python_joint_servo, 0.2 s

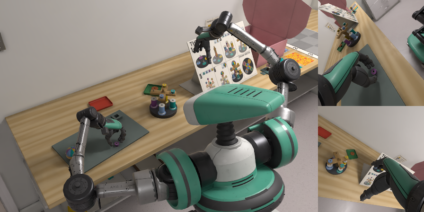R joints 151 41 -83 85 -89 98 -136, 573 -168 323, 0 0 -100, 100 0 0, 96, tips 15 -12 123, 21 106 124, 4 106 125, -13 107 122, -28 104 102. L joints 107 80 -76 104 121 -77 -53, 509 293 34, -1 1 -100, -24 97 1, 30, tips 15 -25 124, 24 -69 125, 6 -69 125, -10 -40 66, -21 -39 60. Torso joints 81. Base. Camera -442 521 960, 72 -33 -61, -42 -91 -1
right.servo_j([2.641, 0.710, -1.457, 1.482, -1.546, 1.719, -2.366])
right.gripper.move(0.096)
right.move_thumb(0.015, -0.012, 0.123)
right.move_index(0.021, 0.106, 0.124)
right.move_middle(0.004, 0.106, 0.125)
right.move_ring(-0.013, 0.107, 0.122)
right.move_little(-0.028, 0.104, 0.102)
left.servo_j([1.875, 1.395, -1.323, 1.821, 2.104, -1.350, -0.917])
left.gripper.move(0.030)
left.move_thumb(0.015, -0.025, 0.124)
left.move_index(0.024, -0.069, 0.125)
left.move_middle(0.006, -0.069, 0.125)
left.move_ring(-0.010, -0.040, 0.066)
left.move_little(-0.021, -0.039, 0.060)
torso.move(0.081)
base.move(0.000, 0.000, 0.000)

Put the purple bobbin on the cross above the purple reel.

left.servo_j([1.865, 1.399, -1.327, 1.824, 2.102, -1.337, -0.925])
left.move_index(0.023, -0.069, 0.125)
left.move_little(-0.021, -0.039, 0.059)
